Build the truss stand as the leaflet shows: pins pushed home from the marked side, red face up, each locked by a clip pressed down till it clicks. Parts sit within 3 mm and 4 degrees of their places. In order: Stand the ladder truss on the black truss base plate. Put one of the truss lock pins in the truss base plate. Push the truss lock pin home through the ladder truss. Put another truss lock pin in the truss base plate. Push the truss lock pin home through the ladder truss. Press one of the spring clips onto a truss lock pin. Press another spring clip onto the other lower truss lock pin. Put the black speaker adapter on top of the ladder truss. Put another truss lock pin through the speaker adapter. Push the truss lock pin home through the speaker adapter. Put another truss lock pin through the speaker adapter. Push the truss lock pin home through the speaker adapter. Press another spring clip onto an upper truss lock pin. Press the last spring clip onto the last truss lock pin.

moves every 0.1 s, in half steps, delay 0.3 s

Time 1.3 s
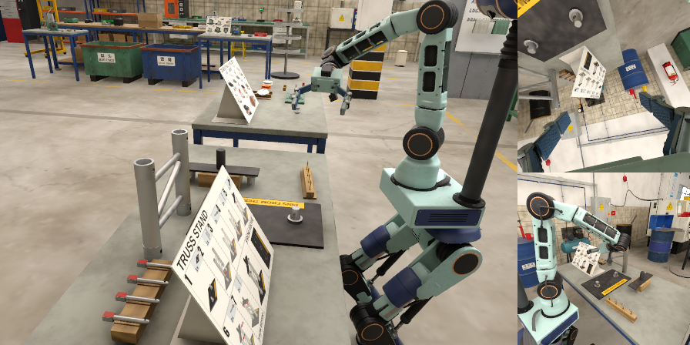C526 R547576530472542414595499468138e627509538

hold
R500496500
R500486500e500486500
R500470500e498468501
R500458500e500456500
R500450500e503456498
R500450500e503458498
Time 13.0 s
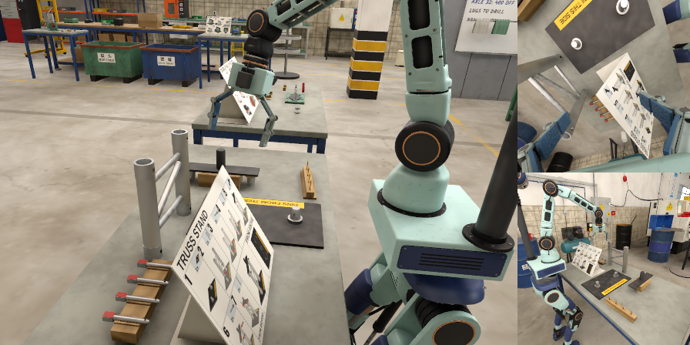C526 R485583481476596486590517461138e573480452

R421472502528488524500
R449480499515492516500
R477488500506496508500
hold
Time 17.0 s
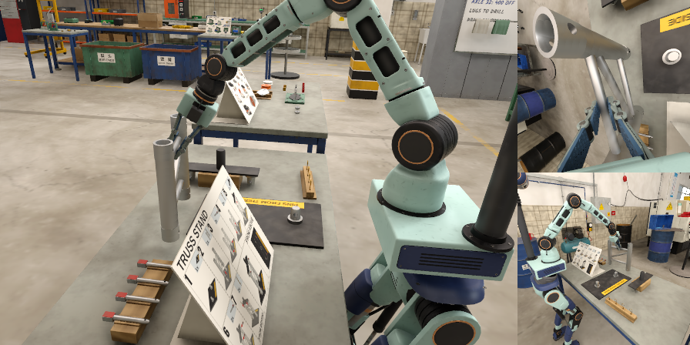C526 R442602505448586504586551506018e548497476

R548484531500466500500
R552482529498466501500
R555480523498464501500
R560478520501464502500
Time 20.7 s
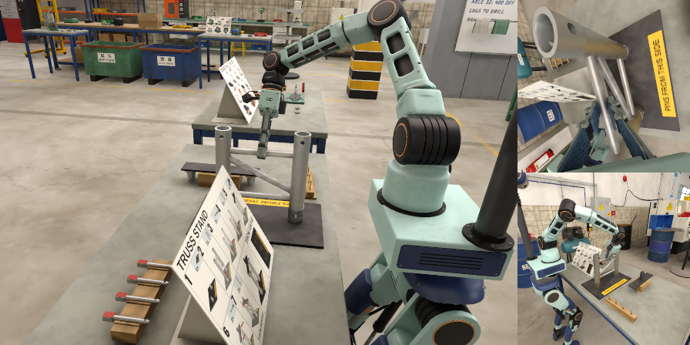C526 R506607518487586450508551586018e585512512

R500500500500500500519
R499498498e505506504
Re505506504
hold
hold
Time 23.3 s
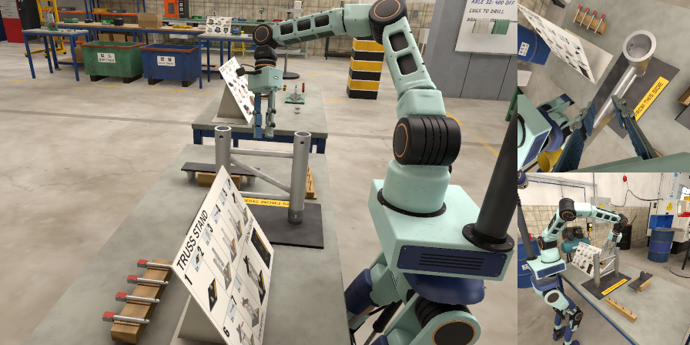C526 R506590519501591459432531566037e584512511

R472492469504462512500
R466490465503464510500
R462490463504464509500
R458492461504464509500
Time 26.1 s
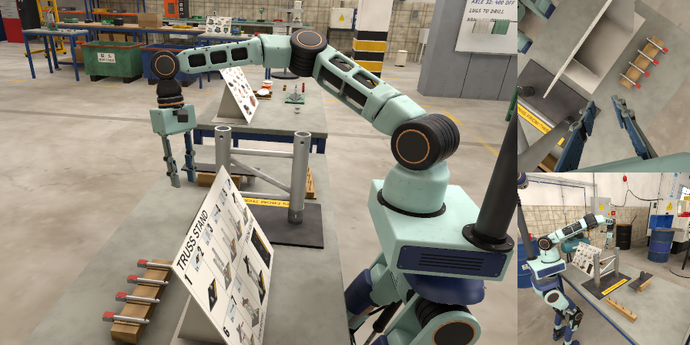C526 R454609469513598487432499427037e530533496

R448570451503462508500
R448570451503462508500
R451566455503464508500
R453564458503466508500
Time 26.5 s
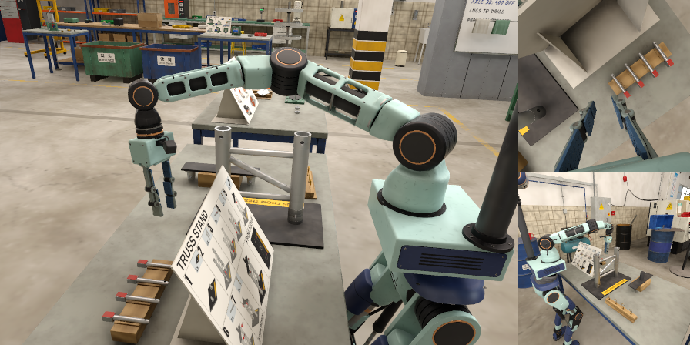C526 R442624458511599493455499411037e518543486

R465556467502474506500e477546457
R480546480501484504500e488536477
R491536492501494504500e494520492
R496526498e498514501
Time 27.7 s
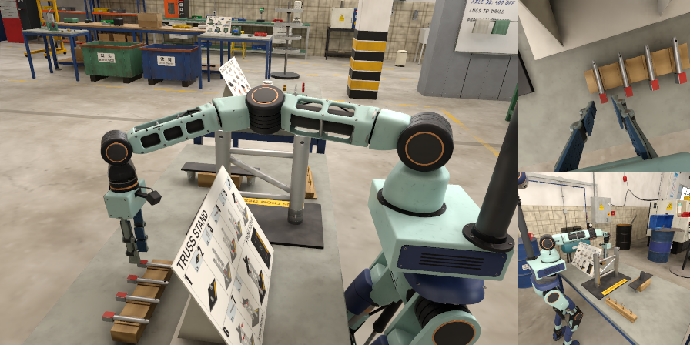C526 R429648446507600500488501401037e507561469

R504542499
R506546498
R504532499498500501500
R502518499
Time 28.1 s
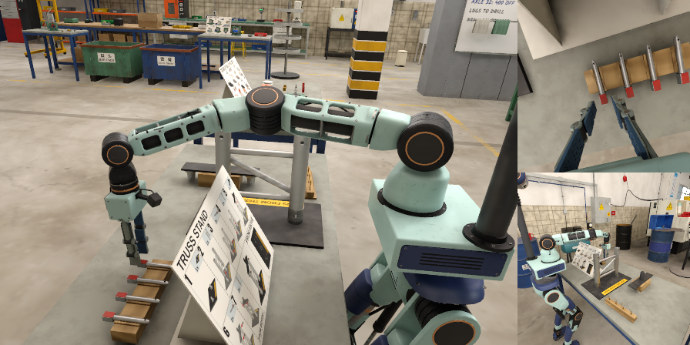C526 R429652446507600500488500401033e507562469

hold
hold
R500498500500500500468
hold
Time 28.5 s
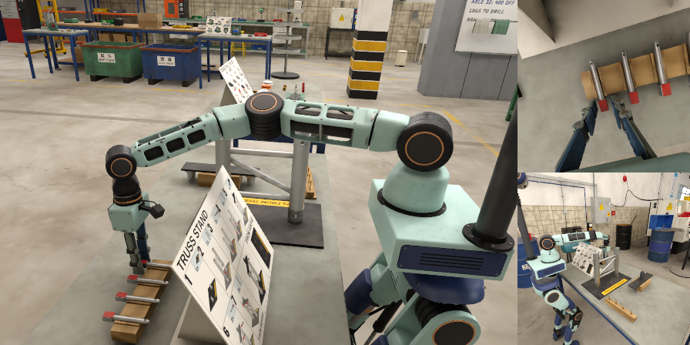C526 R430658445506600499488500401031e507566470

R500500500
hold
hold
hold
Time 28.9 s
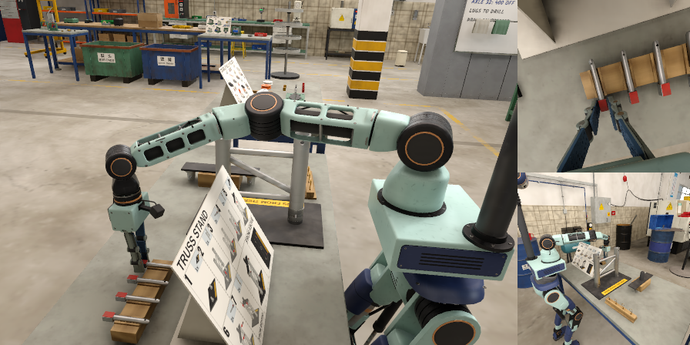C526 R430657445506600499488500401015e507566470

R501496502
R503476508500504500500
R507456520500510500500
R518456547499520498500
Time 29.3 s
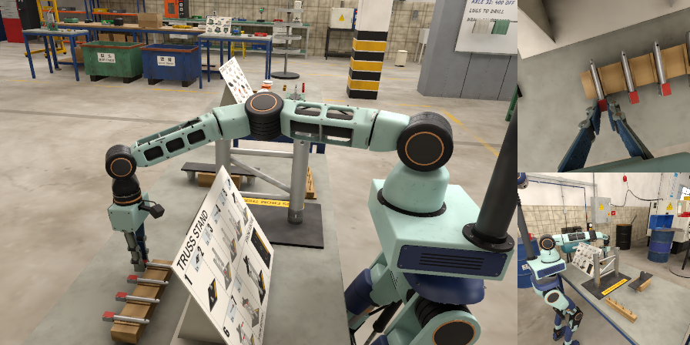C526 R430657445506600499488500401014e507566469

R530464570499532498500e532470569
R535472583499536498500
R537472585499538498500
R534476585499538498500
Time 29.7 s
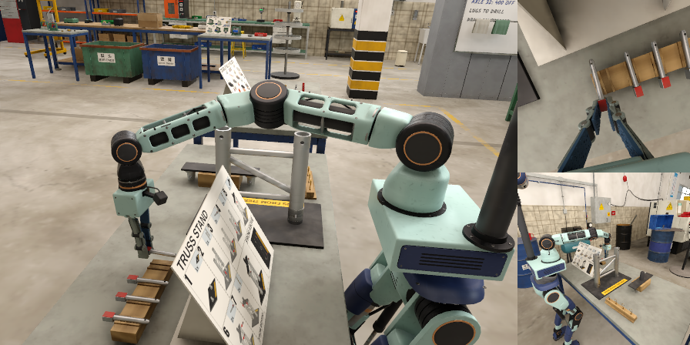C526 R432650452506600499478500403014e509560475

R532478586500536497500
R529482588499538496500
R527486590499538498500e535494546
R527492592499536498500
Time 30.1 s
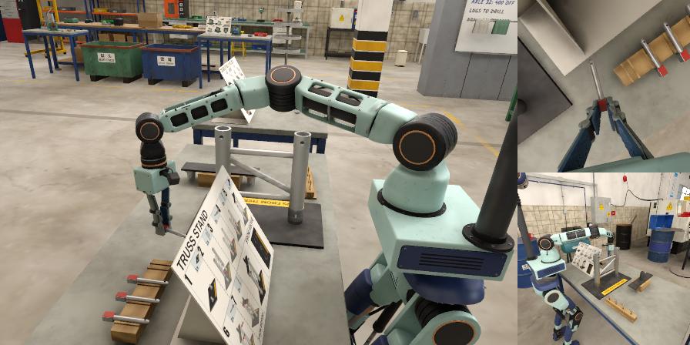C526 R440644471505600496451499413014e518553490

R525496594500536497500
R521498597502538499500
R519502598502536499500
R517508602500536500500e523520528
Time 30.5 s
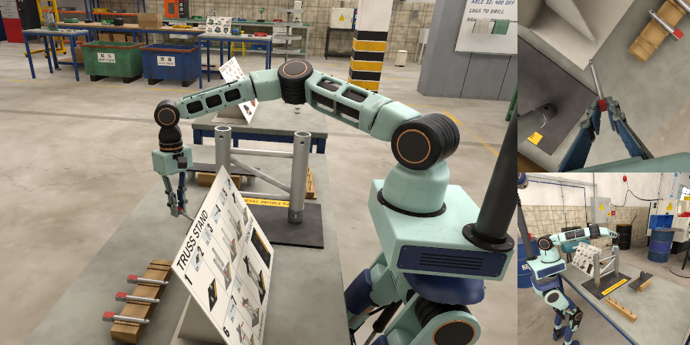C526 R447642490505600494429499430014e527551500

R514514602500536500500
R511516604500536500500
R511518604502536499500
R517520605502538499500
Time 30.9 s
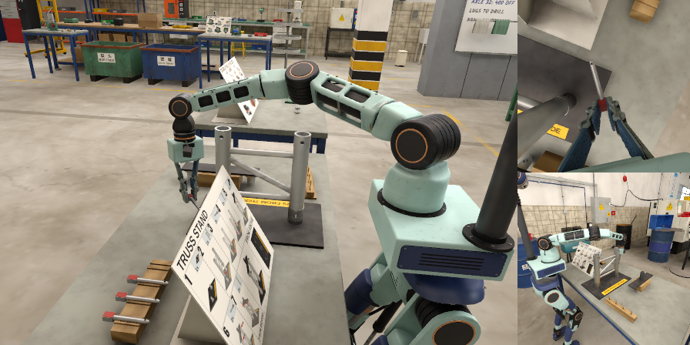C526 R451643512504600492412500453014e532552506

R526522601503536500500
R540522593503534500500
R556526588503532500500
R569528571501528502500e559506548
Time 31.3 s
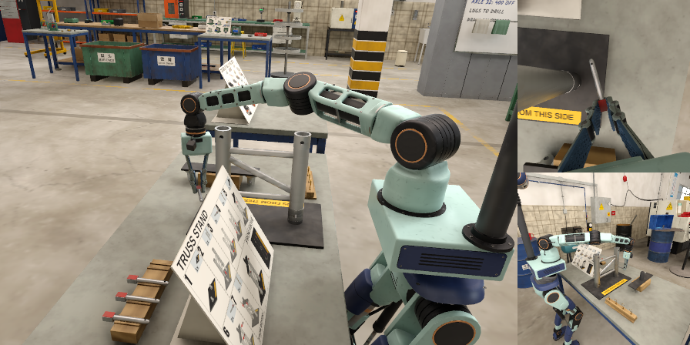C526 R454647535502600491402500479014e533560508

R581526557501526502500
R579520538500520500500
R566514518500512500500
R539510495500506500500
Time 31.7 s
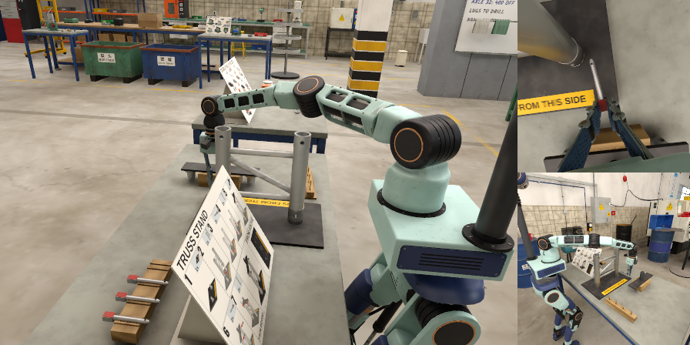C526 R468653552500600492400500502014e540563514

R518504484
R502502483
R500500490
R499498496
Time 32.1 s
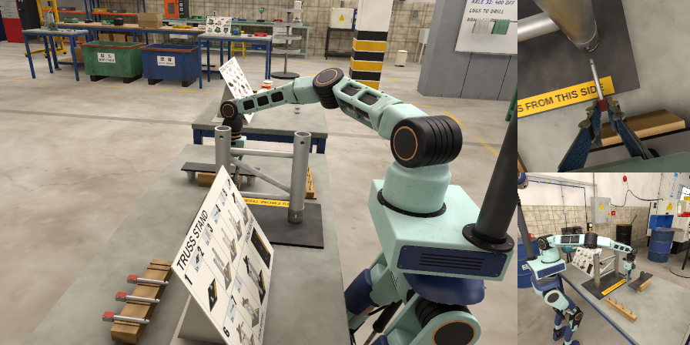C526 R480656555498600493401499510014e555559522

R499498498500502500500
hold
hold
hold
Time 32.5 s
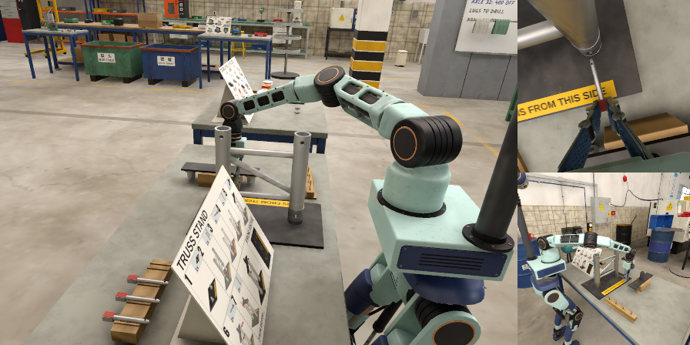C526 R480656553499600492401499510014e556557523

R497498490
R494498479
R495498474
R497500472
R496500465e504494502
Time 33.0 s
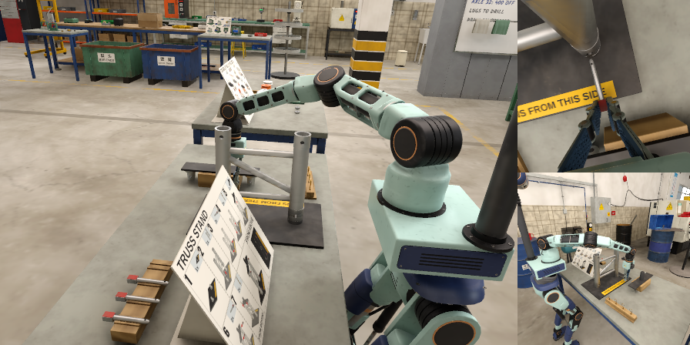C526 R479656552498600492401499511014e556557522

R496498458
R496498458
R496498465
R499500478
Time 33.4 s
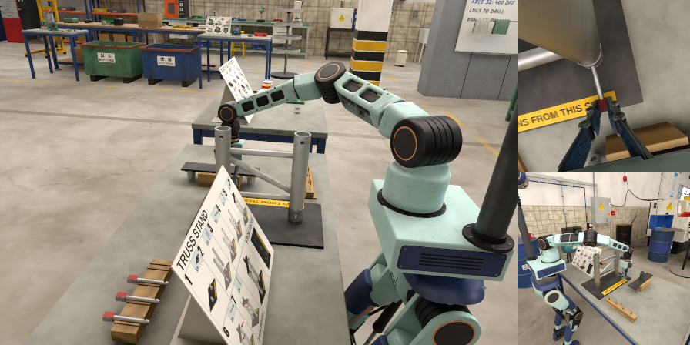C526 R478656545499600493401499511014e556555522

hold
hold
hold
R500500500500500500515
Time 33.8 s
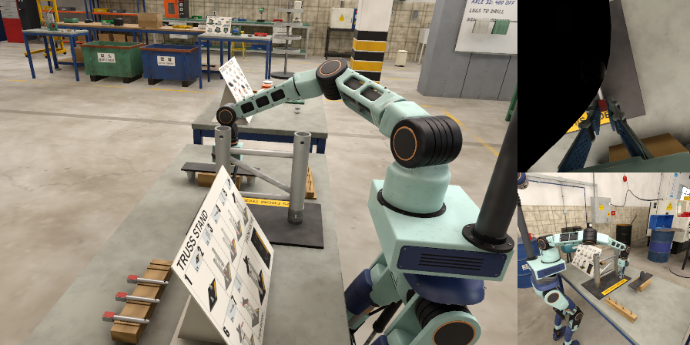C526 R478656538499600493401499511014e556552522

hold
hold
hold
R500500503
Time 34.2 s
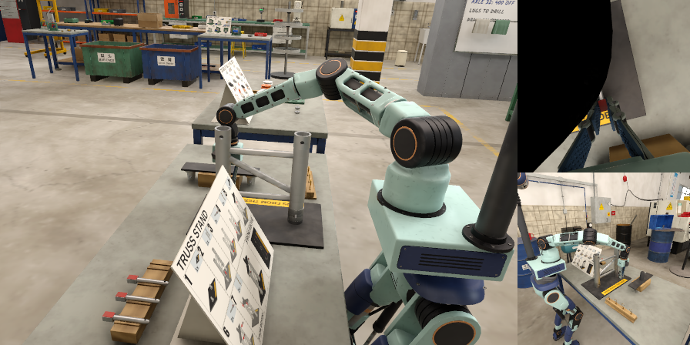C526 R478656538499600493401499511017e556552522

R500500510494500499500
R502500519490500500500
R503500528488498501500
R505502526488500501500
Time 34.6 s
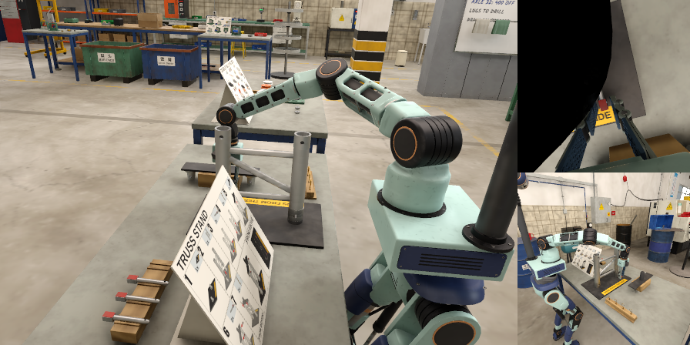C526 R478656538499600493401499511030e556552522

R502502519491500502500
hold
R500498503500500500500
hold
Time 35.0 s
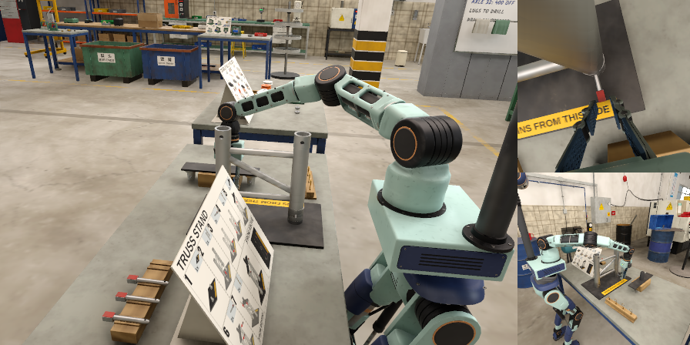C526 R478656543498599484401500511030e556557523

hold
hold
R501500502500500513470
R502500503499498526500
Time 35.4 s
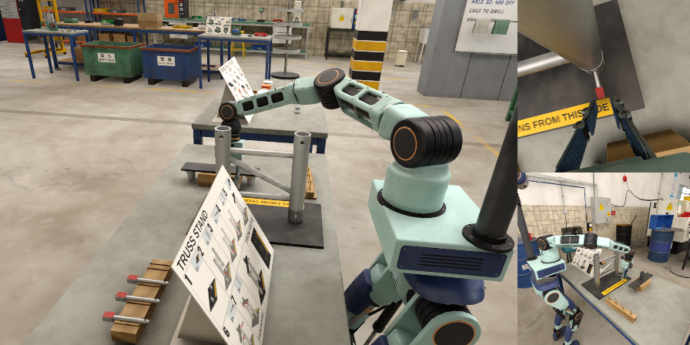C526 R478656544498598482401500511030e556559523

R508498507498498531500
R505498504498500531500e585506526
R504500502498500531500
R504498502500500530500
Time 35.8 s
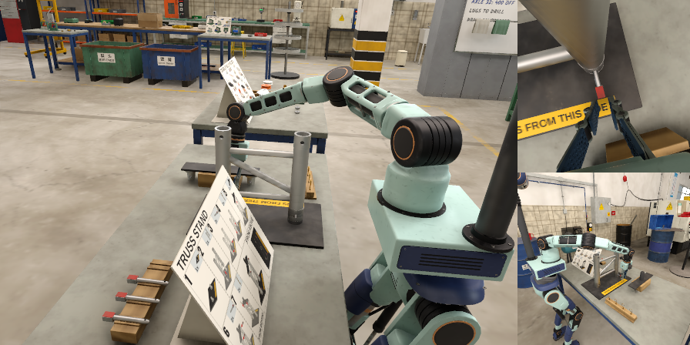C526 R479656545486598483401488510017e562557525

R502498493500500520500
R500498483
R496500475
R497498472
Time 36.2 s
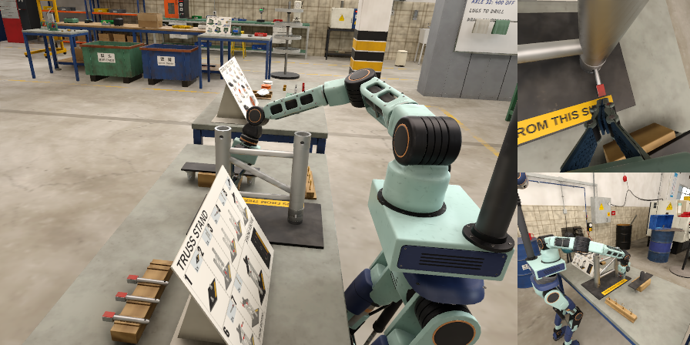C526 R480656545466592483406467510000e579559530

R498496471
R499496476
R498498481
R500500487
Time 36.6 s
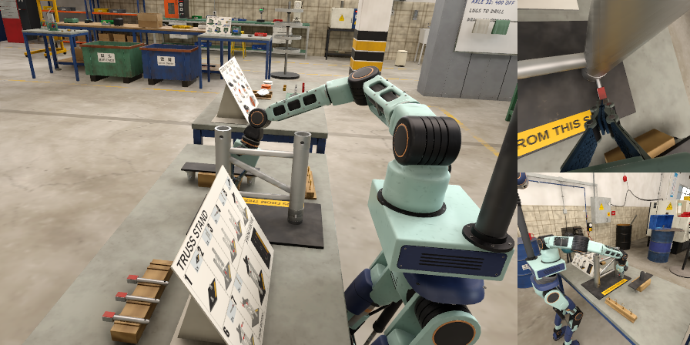C526 R479655540464592483407466510000e582557530

hold
hold
R500500500
hold
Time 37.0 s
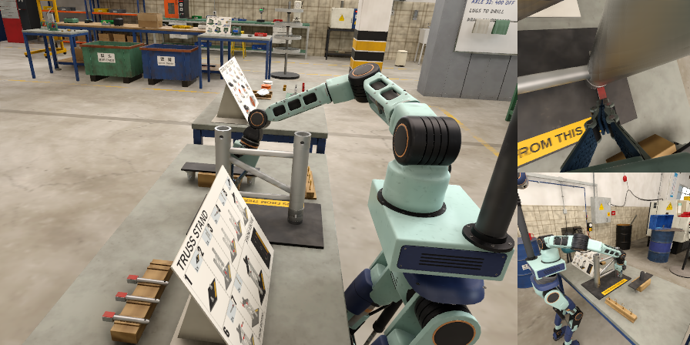C526 R479655536464592483407466510000e582555529

R498496501
R498476511
R496452521500498500538
R479430518502494499500
R458420511502492499500e466478491
R444414502500490497500e450482487
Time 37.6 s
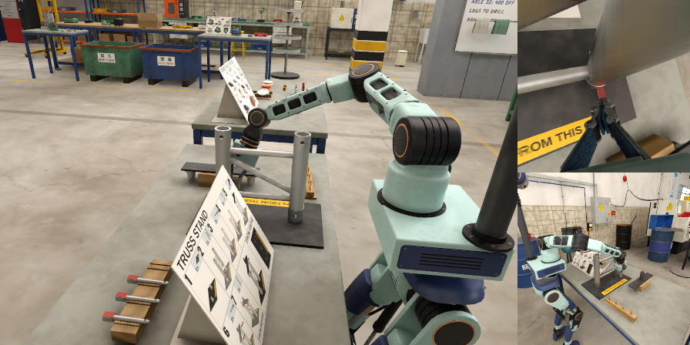C526 R479653537465592483407466510000e582554529

R440412500500488497500
R438414497502488499500
R436416495503488498500
R433414488503486498500
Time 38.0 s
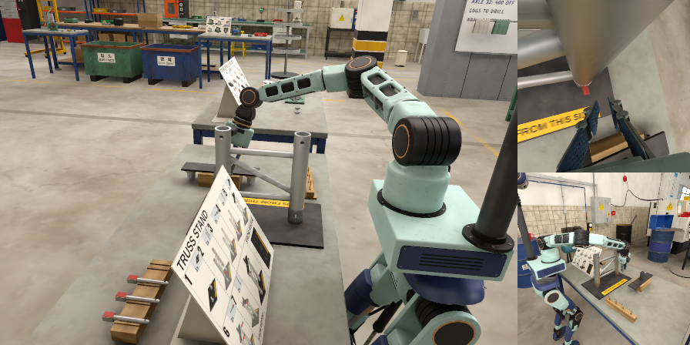C526 R471636540466592481406467504030e576549527

R434420475503484498500
R437428460506482498500
R438438444506478498500
R440450427506474498500
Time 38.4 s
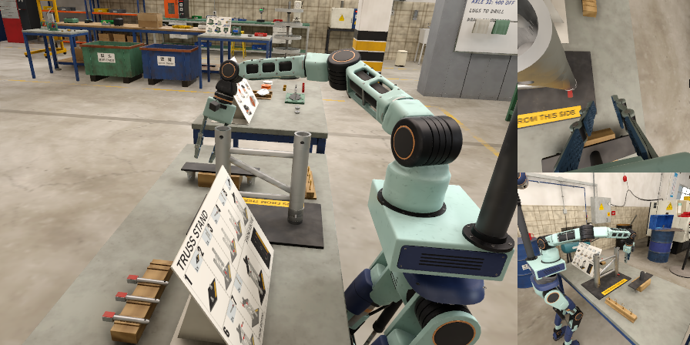C526 R457617539470593479405468494038e560545522

R447464417506474498500e436496455
R456478408508474497500e449496459
R461488402506474495500
R464498399506472495500
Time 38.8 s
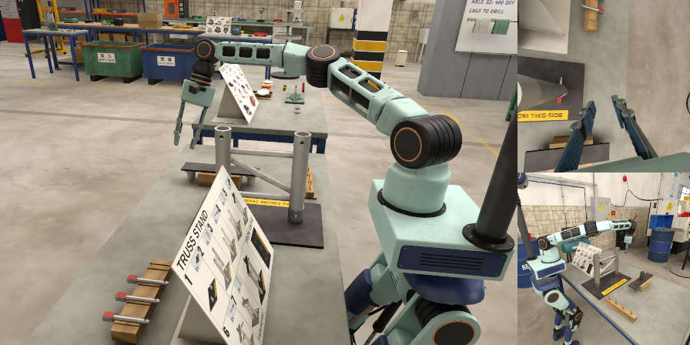C526 R444603527475594478407470477038e543541512

R468506398508470497500
R473516398508468497500
R477524400508468497500
R480536400506466495500
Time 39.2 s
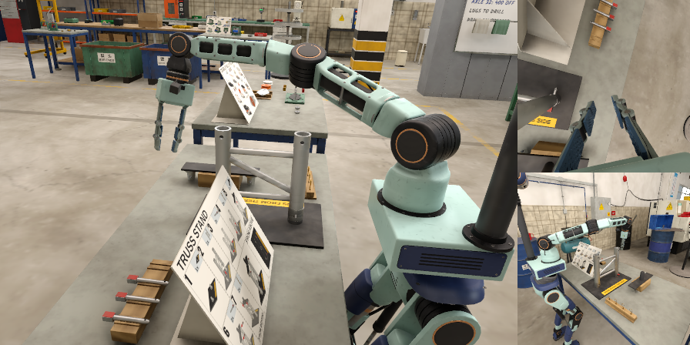C526 R435600506483596478413475458038e532540502

R485544401506466495500e460522457
R490552407508466497500e468524464
R494556409508464497500e471522462
R498562411508464497500e467526460
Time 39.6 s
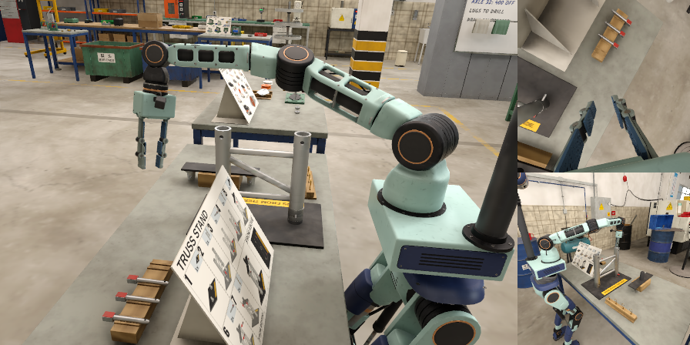C526 R429605484491598481426481436038e523541492

R499564416509466496500
R501566414509466496500
R498564414508466497500
R498566414508466497500
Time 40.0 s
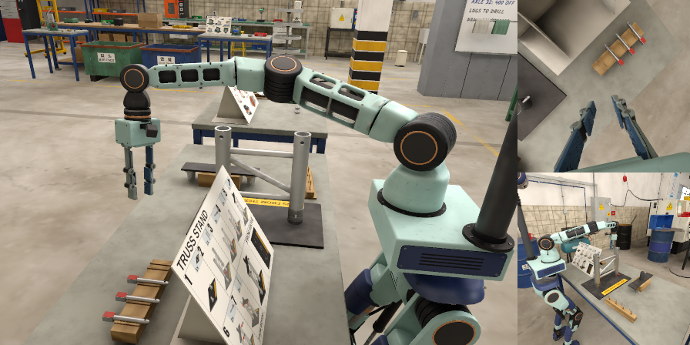C526 R427617464499599485445487418038e516547483

R499564418508466497500
R500562420508468497500
R499556433506472498500
R499546456504482499500
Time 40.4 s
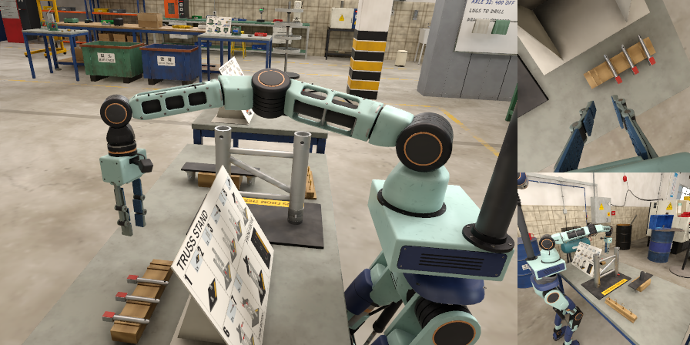C526 R427631446505600492467495406038e508553471

R502538479503490500500
R502528493e498520501
R503522498
hold
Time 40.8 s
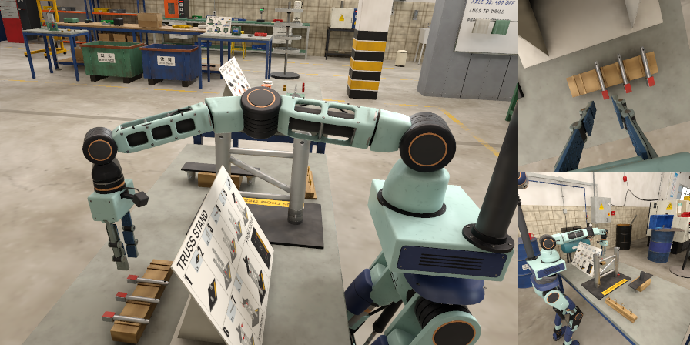C526 R427644431509600499487500401038e504561457

R500504500
hold
hold
hold
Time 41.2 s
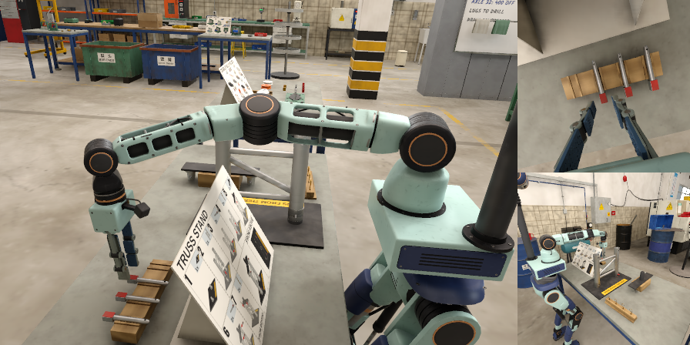C526 R427648430508600499488500401038e504564457

R502514499500500500494
R503528500
R503536500
R502534499
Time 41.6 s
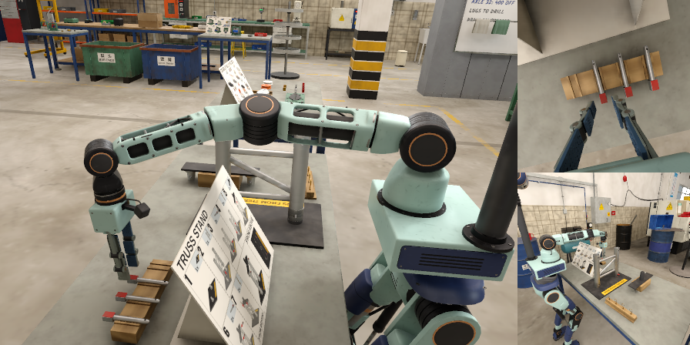C526 R427649430508600499488500401038e504564457

R502528499
R503518500
R501508502
hold
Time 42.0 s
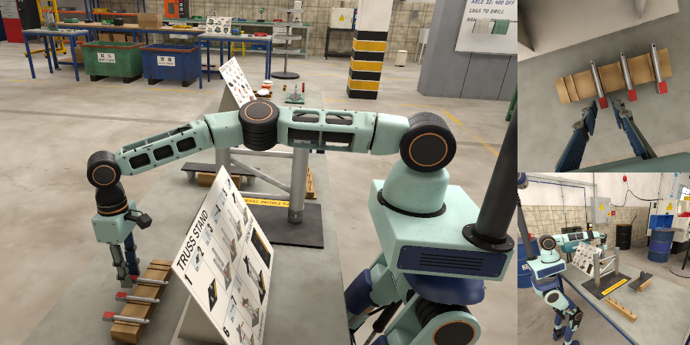C526 R427656430508600499488500401032e504567457

R500500500499500498500
R500498500499500498468
hold
R500500500
